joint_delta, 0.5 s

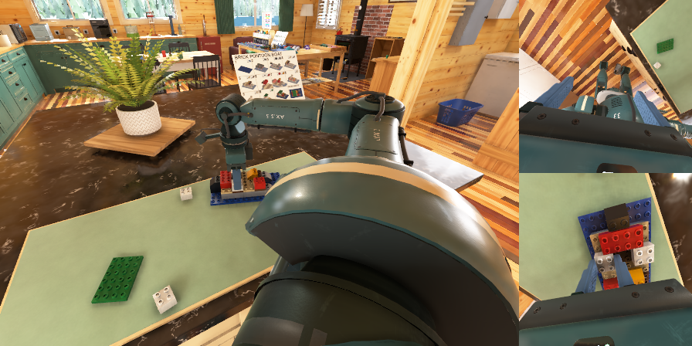R joints 84 92 -88 100 -91 86 -27, 357 -520 65, 1 -1 -100, 56 -83 1, 31. L joints 163 30 -115 82 -31 115 -128, 310 166 487, 0 0 -100, 0 -100 0, 110. Torso joints 434. Base. Head -64 35. Camera 66 -77 460, 36 -74 -57, -90 -44 0

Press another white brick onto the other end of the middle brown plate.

R499502504503502507501510 L501500500498500502499500 T499 B500500500
